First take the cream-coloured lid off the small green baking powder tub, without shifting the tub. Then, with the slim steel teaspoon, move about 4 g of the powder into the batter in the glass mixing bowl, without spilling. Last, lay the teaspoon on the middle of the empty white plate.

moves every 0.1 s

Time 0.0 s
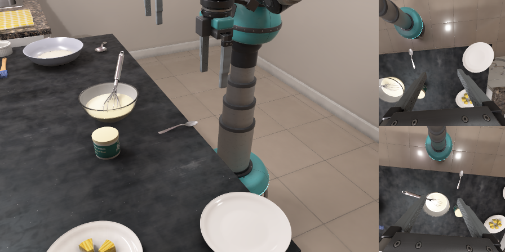C535 R474576498500600500544500410080e472528565 L513590426501600500543500410080e576529450

hold
hold
L499501499500499501500
L497501497499499503500
L495502494499498505500
L493503493499497507500e506503500
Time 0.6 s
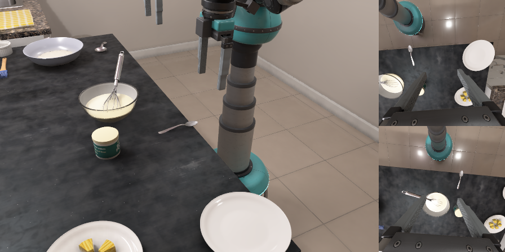C535 R474576498500600500544500410080e472528565 L512590425497600499545501411080e577531449

L491504491498496509500e508503500
L488504489498495511500e509506499
L486503487498494513500e510508498
L484503485498493515500e512508499
L483502485497493516500e513510499
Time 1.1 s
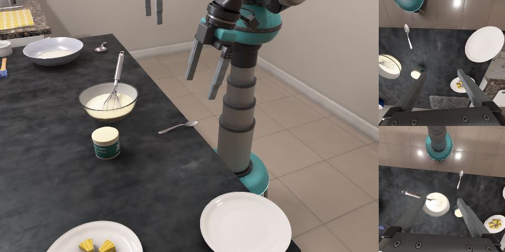C535 R474576498500600500544500410080e472528565 L505592419475597495553509416080e582534449

L481500484497493518500e514514498
L478498483498492520500e514516498
L477496483498492522500e513516498
L476493484498492524500e513519498
L475489485499493525500e513520499
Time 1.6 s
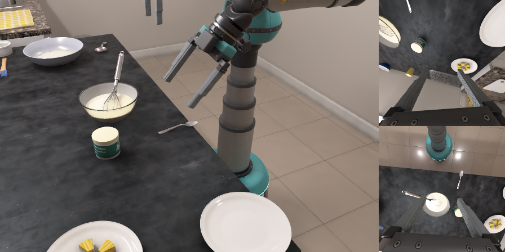C535 R473576498500600500544500410080e472528565 L493591410441580485558528423080e589542448

L474487487500493526500e510523498
L473483489500493528500e508523498
L474478491500493529500e508524499
L477474493500494530500e506526499
L482476491495496528500
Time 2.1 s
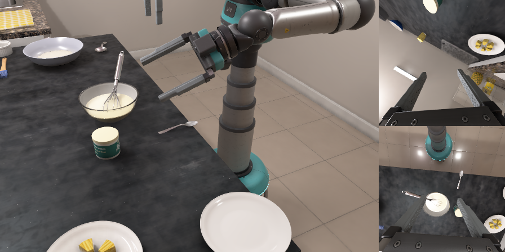C535 R473576498500600500544500410080e472528565 L479581405411540476544557430080e593555447

L489484485486498521500
L495492484479498513500
Re501500500 L496495488475499509500e496517499
Re501499500 L493494496474501508500e494514498
L490493504473502508500e491513497
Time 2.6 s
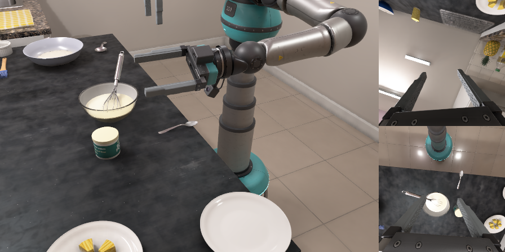C535 R474576498500600500544500410080e472528565 L474575399405503468531537412080e592565446

L488494509468503506500e489513497
L488497509458502501500e486514497
L486499509448500496500e484511497
L483501512443499493500e481509496
L481501516443500493500e480507496
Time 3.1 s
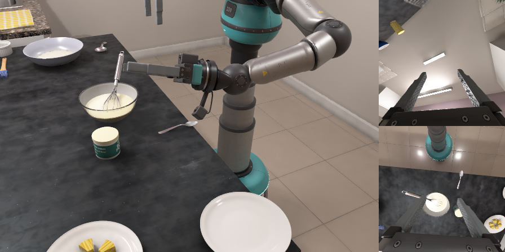C535 R473576498500600500544500410080e472528565 L465573405404479483526448418080e584572445

L480503521442501494500e481503497
L480504525443502496500e479502497
L480506528444503497500e479499497
L481509529446504498500e479496497
L483509528448506499500e480494498
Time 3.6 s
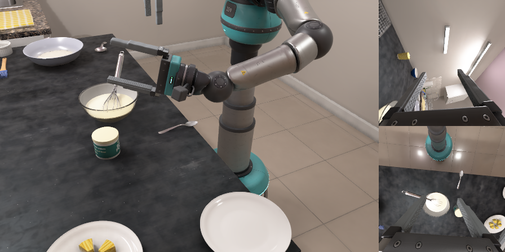C535 R473576498500600500544500410080e472528565 L455576420403481512520402505080e573572443

L486511527449507500500e480494498
L489513525452508500500e484492499
L491514522455508500500e485490499
L494513518458509501500e485489499
L497513514462510501500e485489499
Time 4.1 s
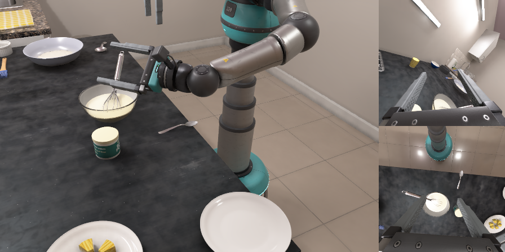C535 R473576498500600500544500410080e472528565 L450583432407501537529440575080e563567443

L498513510465510501500e489490501
L500512508469509501500e490489500
L501511505473509501500e491490501
L502509502477508501500e493493501
L502508501481507500500e496493501
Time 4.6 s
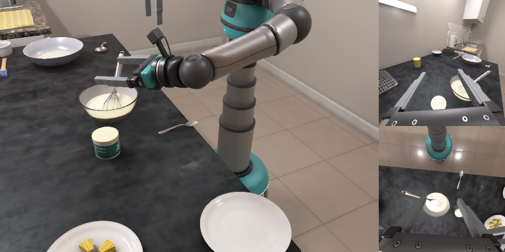C535 R473576498500600500544500410080e472528565 L450589435414522546544486589080e558562443

L502506500485505500500e496494500
L502504500488504500500e496495500
L502503500492503500500
hold
hold
hold
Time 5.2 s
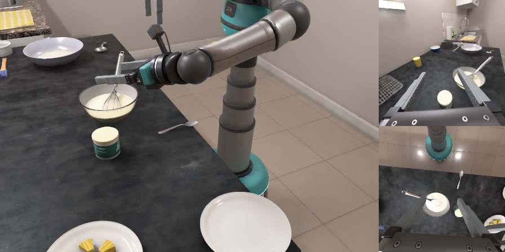C535 R473576498500600500544500410080e472528565 L451591435417529547549500587080e557560443

R500501500 L500501499
R500505500e500506500 L500505499e499504500
R500511500e500512500 L500511500e499510500
R500516500e500517500 L500516500e500516500
R500521500e500520500 L499521500e500520500
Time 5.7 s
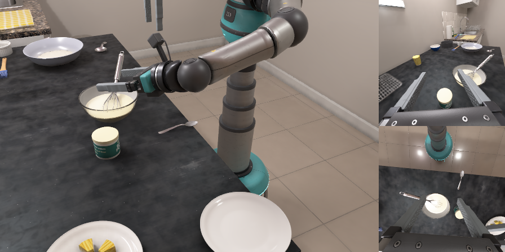C535 R474582498500600500544500410080e472533565 L451596435417529547549500587080e556564443

R500526500e499523500 L500526500e499524500
R500525500e499523500 L500525500e500523500
R500521500e500521500 L500521500e500521500
R500521500e500521500 L500521500e500521500
R500521500e500521500 L500521500e500521500
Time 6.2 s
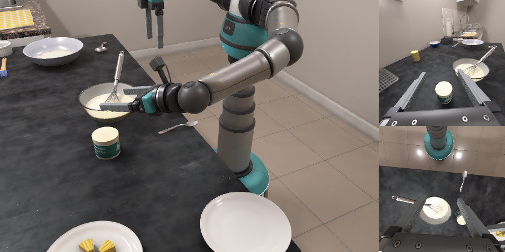C535 R473595498500600500544500410080e471545565 L451610435416529547549500587080e556577443

R500521500e500521500 L500521500e500521500
R500520500e500521500 L500520500e500521500
R500520500e500521500 L500521500e500521500
R500520500e500520500 L500520500e500521500
R500520500e500519500 L500519500e500520500
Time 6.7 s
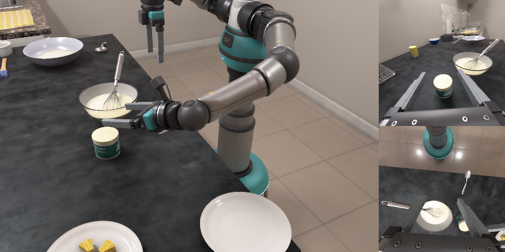C535 R473607498500600500544500410080e471557565 L451621435417529547549500587080e556588443

R500519500e500519500 L500519500e500519500
R500518500e500519500 L500518500e500518500
R500519500e500519500 L500519500e500519500
R500519500e500519500 L500519500e500519500
R500518500e501519500 L500518500e500518500
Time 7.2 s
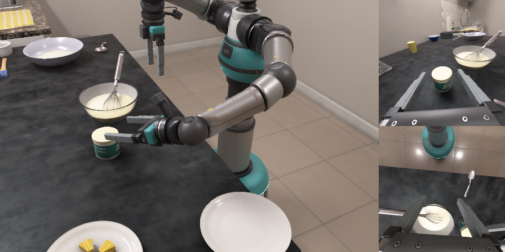C535 R473617498500600500544500410080e471567565 L451632435416529547549500587080e556599443

R500514500e502518499 L500513500e501517500
R500507500e502511499 L500508500e501511500
L500502500e500503500
hold
hold
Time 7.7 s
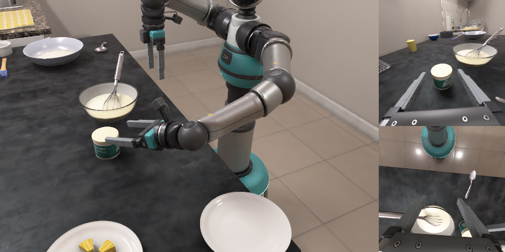C535 R473620498500600500544500410080e472572565 L451634435416529547549500587080e556603443

hold
R500501500
R500501499499503500500 L500506500
R499500497497509501500 L500516500
R497498494494517502500 L500524500
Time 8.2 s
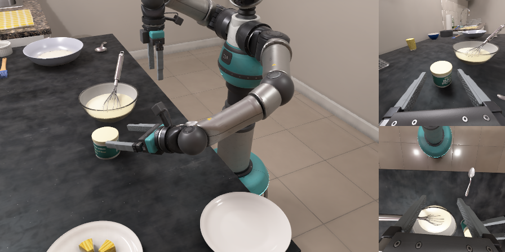C535 R473620497499600497535497406080e472572566 L451639435417529547549500587080e556605443

R494497490491525503500 L500527500499500499500
R492497486489530503500 L500521500
R490498481488532502500 L500510500
R488500477487532500500
R485501472486532499500
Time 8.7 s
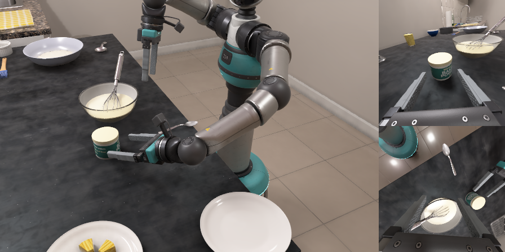C535 R468619489489598481485479403080e472570568 L451646435417530547549500587080e554609443

R483502470486532498500e505499491
R482504467485531496500
R482505466484530495500
R481506465484530495500
R481506464483529494500
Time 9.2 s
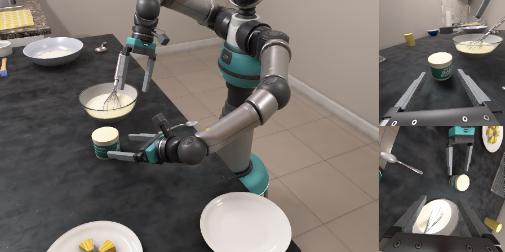C535 R458621471480591463433459438080e475572560 L451646435417530547549500587080e554609443

R481507463482528493500
R480508465481528491500
R481508466481527490500
R483509467481526489500
R484510470480526488500
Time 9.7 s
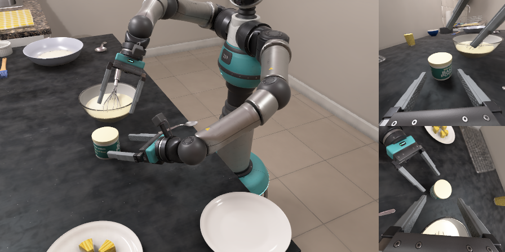C535 R447626450470578445406465501080e478581550 L451646435417530547549500587080e554609443

R485510473479525488500
R487510476478524487500
R490511480479522486500
R493512485482518487500
R495510490486513490500
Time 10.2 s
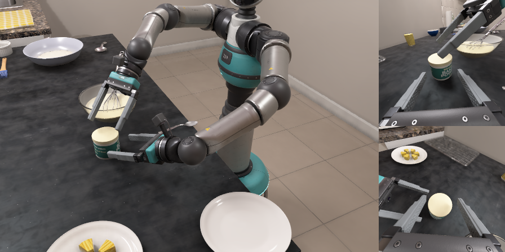C535 R441632439462563433411496546080e479589545 L451646435417530547549500587080e554609443

R498506496
R500502499
hold
R500500500500500500500
hold
hold
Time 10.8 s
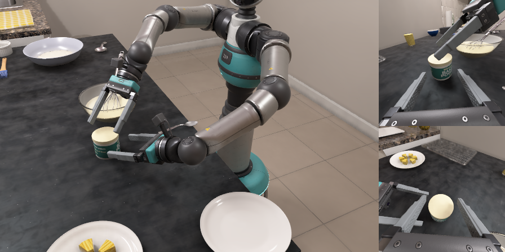C535 R441632438461562431413500549080e479590545 L451646435417530547549500587080e554609443

R499505499 L495503502
R499509499500501500500 L489505505501500500500
R500512499 L484506507
R501511499 L483507509
R500512499 L482506510500500501500
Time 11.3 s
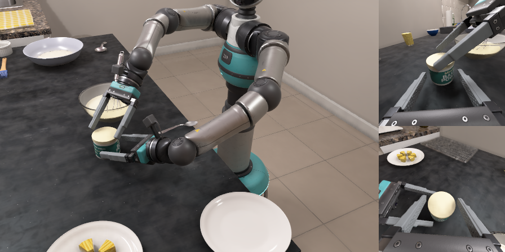C535 R440638438461562432413500550080e479592544 L444649438417529547549500587080e549611445

R499511500 L483506509
R500507500e501501499 L485506508
R500504500e502498499 L488504507
L492502505
L495502502
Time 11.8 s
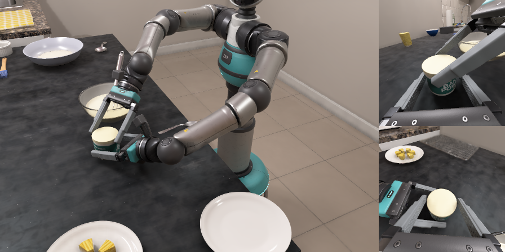C535 R440641438461562432413500550080e480593544 L438651442417529547549500587080e543613447

L497501501
hold
hold
R500500500500500500460 L501500500500500500460
R500500500500500500460 L501500500500500500460
R500500500500500500460 L500500500500500500460
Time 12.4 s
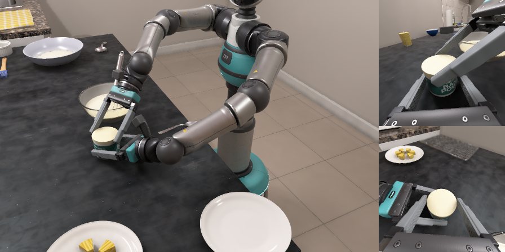C535 R440640438461562432413500550076e480593544 L437651442417529547549500587071e542613447

R500500500500500500490 L500500501500501500460
R500500500500500500490 L500500500500500500490
R500500500500500500490 L500500500500500500490
L500500500500500500490
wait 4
R500499500
R500498500
R500496500 L500501500
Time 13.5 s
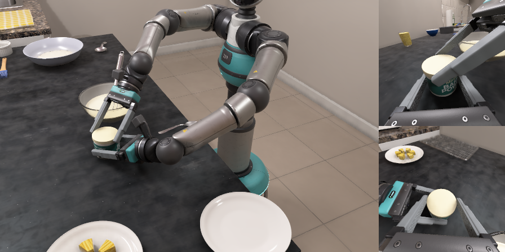C535 R440640438461562432413500550074e480593544 L437651442417529547549500587068e542613447

R500494500 L500502500
R500493500
R500491499
R500489499 L501506500
R501487500
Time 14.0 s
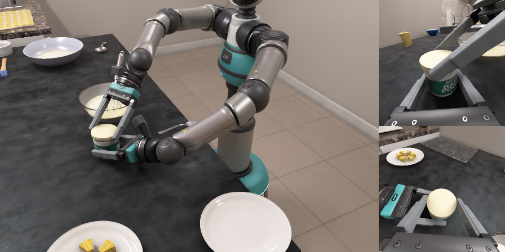C535 R440637438461561432413500550074e480592544 L437651442417529547549500587068e542613447

R501488501
R499485501 L500502500
R499487501
R500490500 L500501500
R500494499
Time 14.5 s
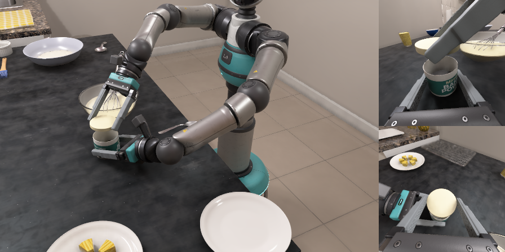C535 R440630438461562432413500550074e480589544 L437651442417529547549500587068e542613447

hold
L500500500
hold
hold
R508491514 L500500500500500500512
R516482528
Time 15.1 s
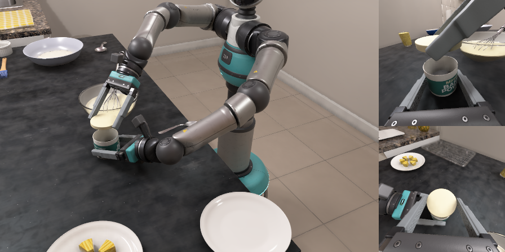C535 R442628440461562432413500550074e479585547 L437651442417529547549500587069e542613447

R521484539500499500500
R525492544
R527498548 L504499498
R528502550 L510496495
R529507550 L517493489
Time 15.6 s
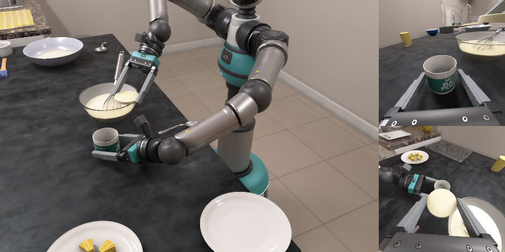C535 R455624464461561431413500549074e474565569 L439651441417529547549500587080e544613447

R528511549 L524491486
R527516547e492496531 L528490485
R526521545e491502526 L528491486499501500500
R523531539e487513517 L522493490491504498500
R518541533e483524507 L515495496482508496500
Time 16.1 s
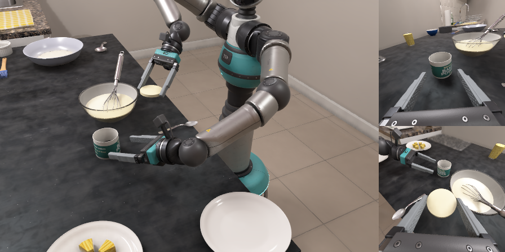C535 R468632487461561431413500549074e469565584 L452646434417531547550502587080e555609443

R512542521500499500500e484528498 L511496503476513495500
R507538510e487529492 L510497508473516494462
R503530503e491524491 L511497513472518494500
R501520501e494517493 L513497516473520494460
R500511500e497509496 L515497518475522493465
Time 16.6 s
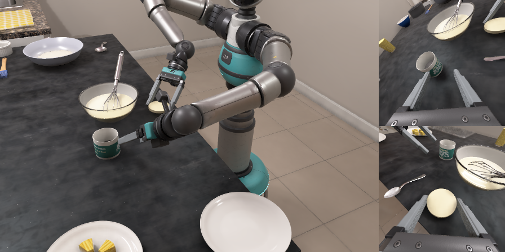C535 R473652495462561431413500548074e463579582 L459644439437563546575535556056e556597444

R499506500500500500510 L517497521476524493500
R499504500 L519497522478526493500e496477505
L520497523480527492500e493477506
L520498524483528491500e490483506
L520499524485530490500e487486507
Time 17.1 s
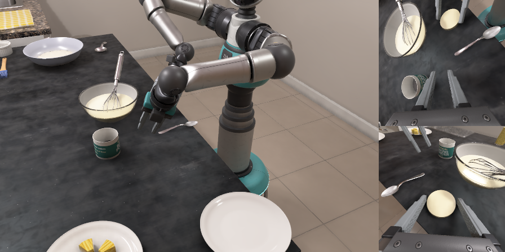C535 R473653495461561431413500549080e462580582 L470642451469587538594534497030e553586446

R501498499 L520498524487530490500e485488507
R501492499 L520499523490531490500e483488508
R500481499 L519501521493532489500e480490510
R499471499 L518501520494532489500e477491511
R498463497 L517503518497532488500
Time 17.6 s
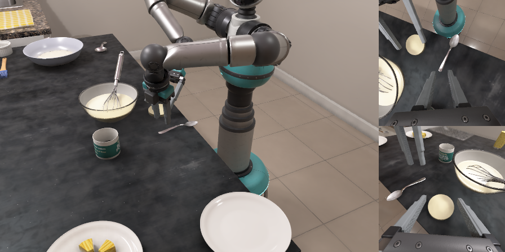C535 R473646495461561431413500549080e464574584 L481642463507596528578512439030e543580451

R497456495e517466513 L515504515499531487500
R496456494e519467513 L512507512501529487500
R497461495e517473511 L510510509502525489500
R498471495e513482508 L506508505502516493500
R499481497e509489505 L502503501501507497500
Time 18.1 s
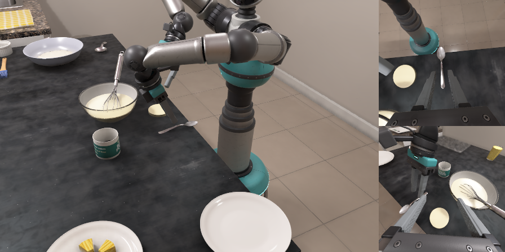C535 R472626492462561431412500548080e473558590 L487645469537591518543500410030e531581457

R499491499
L500500500
L500500500500499500500
L500500500
hold
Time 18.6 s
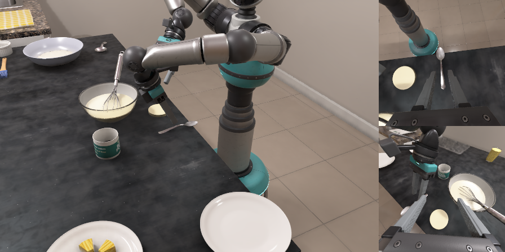C535 R471623492462561431412500548080e474557591 L487646469539591517541500409030e530582457

R500500500 L499504500
L498509500500500500497
L498513499
L498514499
L499513500
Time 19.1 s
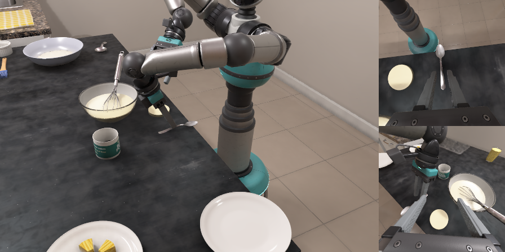C535 R471623492462561431412500548080e474557591 L486650468539590517541500409027e529584457

L500511501
L500509500
L500506500
hold
L500501500
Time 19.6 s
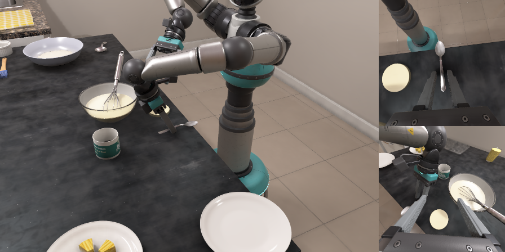C535 R471623492462561431412500548080e474557591 L486655469539591517541500409027e529586456

L500500499500500500473
hold
hold
hold
hold
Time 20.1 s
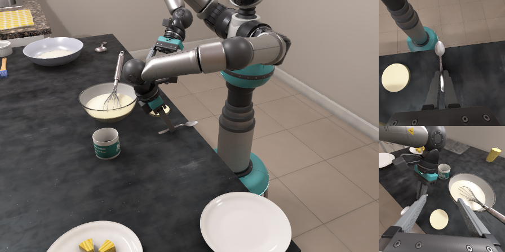C535 R471623492462561431412500548080e474557591 L486655468539591517541500409008e529586456

hold
L500494500
L500487500499499500500
L498485499497490502500
L496487497495479504500
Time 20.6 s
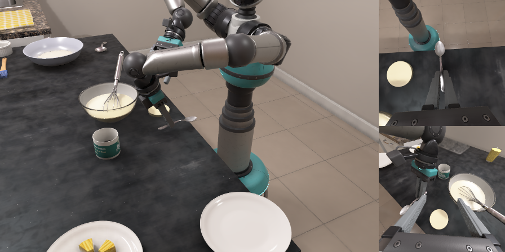C535 R471623492462561431412500548080e474557591 L486651468537591518546499411008e530584456

L494490491494469505500e518489494
L492492486494463506500
L489493481495460506500
L487494477497459505500e518505490
L486495475499459504500
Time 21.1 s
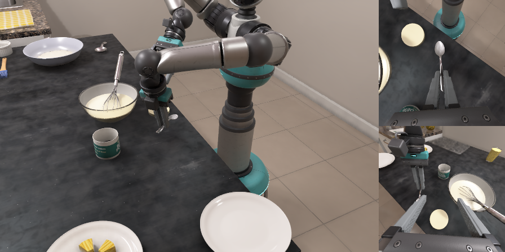C535 R471623492462561431412500548080e474557591 L480646458509596526595500469008e540582452

L487495474502459503500
L487496475504459503500
L488498477506459503500
L490503481508462502500
L492508486508467501500
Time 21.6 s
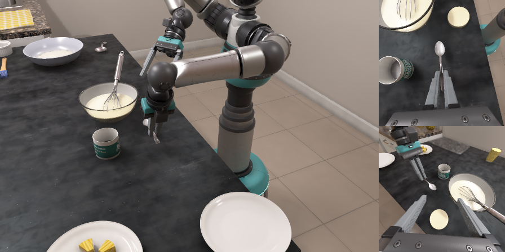C535 R471623492462561431412500548080e474557591 L473646446482593533591502542008e547585448

L494516492506477501500
L497522497504487501500
L499519498502494500500
L500512499501498500500
L500507500
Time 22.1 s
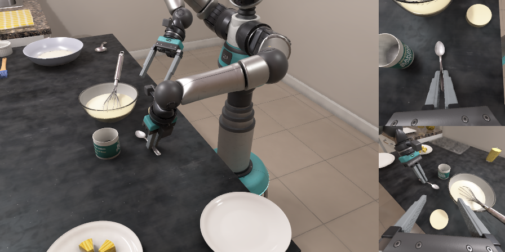C535 R471623492462561431412500548080e474557591 L472654445475591534581500558008e550590446

L500504501
hold
hold
hold
L500500500500500500522
hold
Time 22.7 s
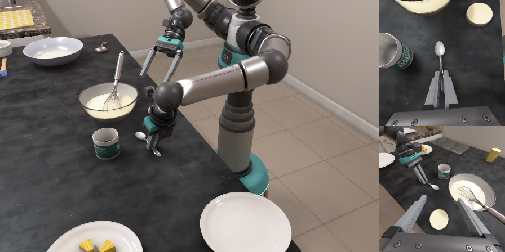C535 R471623492462561431412500548080e474557591 L472655445475591534581500558013e550590446

hold
hold
hold
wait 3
L500497500
L500490500
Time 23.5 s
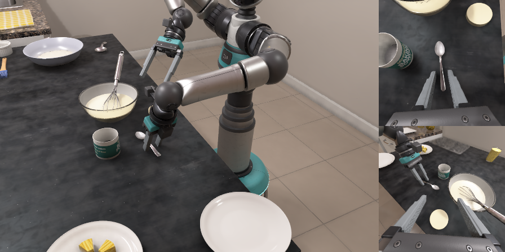C535 R471623492462561431412500548080e474557591 L472654445475591534581500558030e550590446

L500482500503500502500
L500474501509500507500
L501473500518500513500
L502478498526501518500
L503490496530501521500
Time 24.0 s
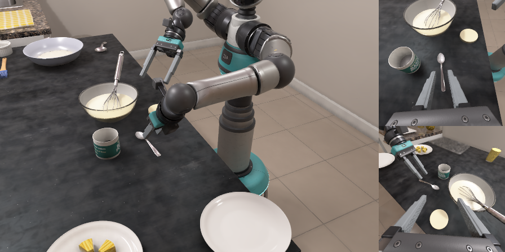C535 R471623492462561431412500548080e474557591 L472642445461573556582500558030e555594444

L503505495529500521500
L503512496522499516500
L501507499510500508500
hold
hold
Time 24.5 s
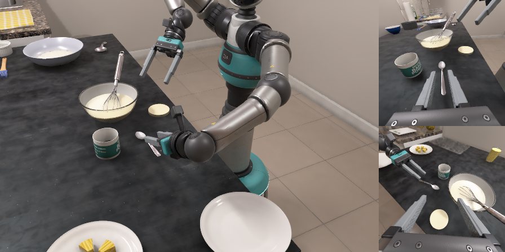C535 R471623492462561431412500548080e474557591 L473644443447542574582501558030e554606443

hold
L500501500
R500500500 L500501500
L500506500
L499511501500500499497
L498514501
